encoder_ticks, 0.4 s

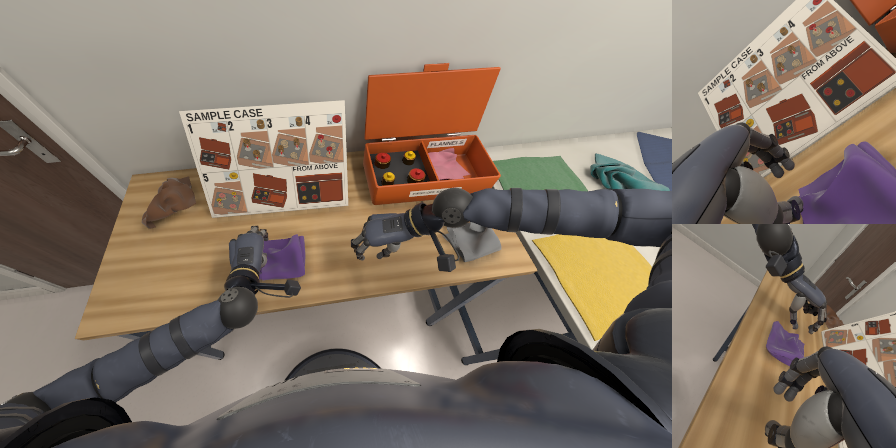R joints 63 63 -98 119 88 -28 -36, 375 -131 953, 3 14 -99, 17 97 14, 28, tips 15 25 124, 23 68 125, 6 69 125, -10 40 66, -22 39 60. L joints 10 41 -62 119 -37 -65 82, 451 136 914, 48 0 -88, -88 1 -48, 28, tips 15 -25 124, 24 -68 125, 6 -68 125, -10 -40 66, -21 -39 60. Torso joints 828. Base. Head -8 58. Camera 118 -10 1525, 52 -7 -85, -14 -99 0
2766,2761,934,3407,3050,1730,1643,28,15,25,124,23,68,125,6,69,125,-10,40,66,-22,39,60,2167,2512,1341,3401,1626,1310,2980,28,15,-25,124,24,-68,125,6,-68,125,-10,-40,66,-21,-39,60,828,0,0,2048,1958,2708

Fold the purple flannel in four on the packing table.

2766,2761,934,3407,3050,1730,1643,28,15,24,124,23,68,125,6,69,125,-10,40,66,-22,39,60,2250,2587,1379,3471,1945,1282,2837,29,15,-25,124,24,-68,125,6,-68,125,-10,-41,66,-21,-38,59,828,0,0,2048,1958,2708
